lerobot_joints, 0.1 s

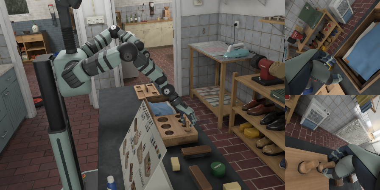R joints 117 17 13 83 34 5 15, 609 -349 110, 1 -3 -100, 76 -65 3, 33, tips 12 17 104, 18 62 106, 3 62 105, -11 62 102. L joints 120 22 50 94 51 -2 -20, 555 130 182, -21 1 -98, -98 4 21, 36, tips 13 -15 105, 18 -63 105, 4 -64 105, -11 -64 102. Torso joints 768. Base. Camera 227 -1350 728, 14 91 -39, 98 -19 -8
{"right_j1.pos": 116.9, "right_j2.pos": 16.7, "right_j3.pos": 12.5, "right_j4.pos": 83.2, "right_j5.pos": 34.4, "right_j6.pos": 5.0, "right_j7.pos": 15.5, "right_grip.pos": 40, "right_thumb_x.pos": 12.4, "right_thumb_y.pos": 16.7, "right_thumb_z.pos": 104.2, "right_index_x.pos": 17.9, "right_index_y.pos": 61.8, "right_index_z.pos": 105.5, "right_middle_x.pos": 3.1, "right_middle_y.pos": 61.9, "right_middle_z.pos": 105.2, "right_ring_x.pos": -10.6, "right_ring_y.pos": 62.0, "right_ring_z.pos": 102.2, "left_j1.pos": 120.2, "left_j2.pos": 21.5, "left_j3.pos": 50.3, "left_j4.pos": 94.2, "left_j5.pos": 51.1, "left_j6.pos": -2.3, "left_j7.pos": -20.2, "left_grip.pos": 45, "left_thumb_x.pos": 12.7, "left_thumb_y.pos": -14.8, "left_thumb_z.pos": 104.6, "left_index_x.pos": 17.9, "left_index_y.pos": -63.2, "left_index_z.pos": 105.3, "left_middle_x.pos": 3.6, "left_middle_y.pos": -63.9, "left_middle_z.pos": 105.1, "left_ring_x.pos": -10.7, "left_ring_y.pos": -63.7, "left_ring_z.pos": 102.3, "t1.pos": 768.1, "forward.pos": 0.0, "left.pos": 0.0, "turn_left.pos": 0.0}

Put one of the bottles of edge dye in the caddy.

{"right_j1.pos": 117.7, "right_j2.pos": 16.7, "right_j3.pos": 12.5, "right_j4.pos": 83.6, "right_j5.pos": 34.6, "right_j6.pos": 4.7, "right_j7.pos": 15.4, "right_grip.pos": 41, "right_thumb_x.pos": 12.4, "right_thumb_y.pos": 15.7, "right_thumb_z.pos": 104.7, "right_index_x.pos": 17.9, "right_index_y.pos": 62.0, "right_index_z.pos": 105.5, "right_middle_x.pos": 3.2, "right_middle_y.pos": 62.5, "right_middle_z.pos": 105.7, "right_ring_x.pos": -10.5, "right_ring_y.pos": 62.0, "right_ring_z.pos": 102.1, "left_j1.pos": 120.2, "left_j2.pos": 21.5, "left_j3.pos": 50.3, "left_j4.pos": 94.3, "left_j5.pos": 51.1, "left_j6.pos": -2.3, "left_j7.pos": -20.1, "left_grip.pos": 45, "left_thumb_x.pos": 12.8, "left_thumb_y.pos": -14.6, "left_thumb_z.pos": 104.6, "left_index_x.pos": 17.9, "left_index_y.pos": -63.3, "left_index_z.pos": 105.3, "left_middle_x.pos": 3.7, "left_middle_y.pos": -63.9, "left_middle_z.pos": 105.1, "left_ring_x.pos": -10.7, "left_ring_y.pos": -63.7, "left_ring_z.pos": 102.2, "t1.pos": 768.1, "forward.pos": -0.3, "left.pos": -0.1, "turn_left.pos": 0.0}
